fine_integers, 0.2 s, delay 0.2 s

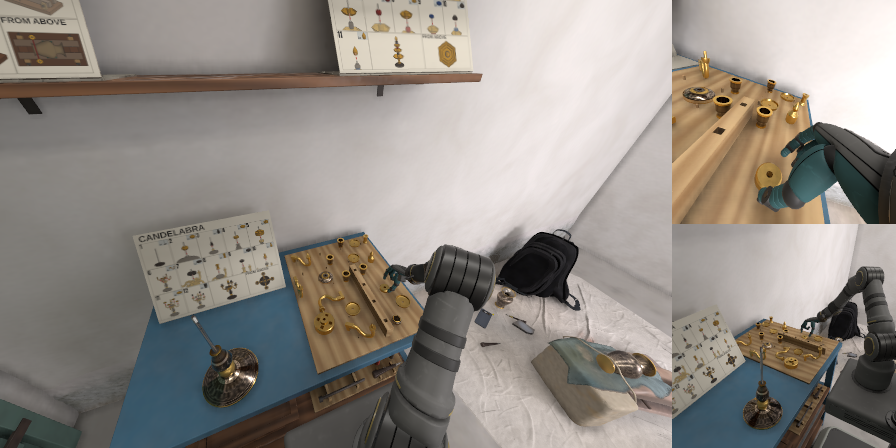R 460 -244 44, 11 41 -90, 97 -25 0, 31, tips 13 9 104, 13 69 105, 6 37 62. Base. Camera 21 127 708, 76 -29 -59, -36 -93 0
46033,-24390,4403,-22389,-17276,-5006,3144,1309,887,10445,1278,6882,10535,559,3700,6240,0,0,0

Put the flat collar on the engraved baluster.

46234,-23897,2150,-22402,-17272,-5011,3154,1295,898,10446,1330,6884,10527,560,3701,6251,2,-4,0
